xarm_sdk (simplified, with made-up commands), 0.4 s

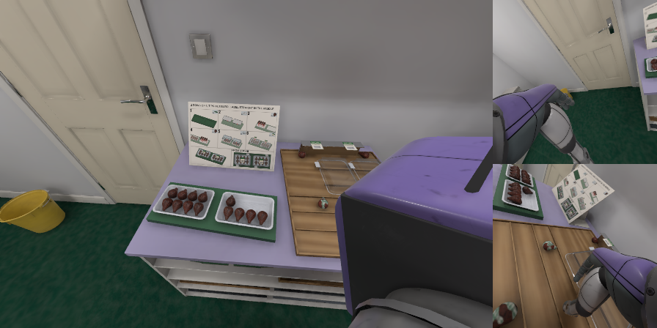R 155 -622 899, -6 -1 -100, 100 5 -6, 25, tips 15 19 125, 15 74 125, 7 43 74, -10 40 66. L 349 471 1180, 0 0 -100, -100 0 0, 96, tips 15 12 123, 21 -106 124, 4 -106 125, -13 -107 122. Base. Head -34 42. Camera 139 -47 1360, 61 -42 -67, -56 -83 0
right.set_servo_cartesian([155.3, -621.8, 898.5, -176.3, 0.1, 92.9])
right.set_gripper_position(220)
right.move_thumb(14.9, 18.8, 124.6)
right.move_index(14.7, 74.1, 125.3)
right.move_middle(6.7, 43.2, 73.9)
right.move_ring(-9.9, 40.2, 65.6)
left.set_servo_cartesian([349.1, 470.7, 1180.4, -179.8, -0.2, -90.0])
left.set_gripper_position(850)
left.move_thumb(15.0, 12.0, 123.1)
left.move_index(21.1, -105.7, 124.2)
left.move_middle(4.0, -106.2, 125.3)
left.move_ring(-12.5, -106.9, 121.5)
base.move(0.0, 0.0, 0.0)
head.move(-34.4, 42.5)

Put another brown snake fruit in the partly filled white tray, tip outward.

right.set_servo_cartesian([89.3, -640.9, 877.4, -176.0, 0.2, 92.8])
right.set_gripper_position(219)
right.move_thumb(15.0, 18.8, 124.6)
right.move_index(14.6, 74.1, 125.3)
right.move_middle(6.7, 44.0, 73.2)
right.move_ring(-9.8, 40.2, 65.7)
left.set_servo_cartesian([349.3, 470.6, 1180.5, -179.8, -0.1, -90.0])
head.move(-34.3, 42.5)
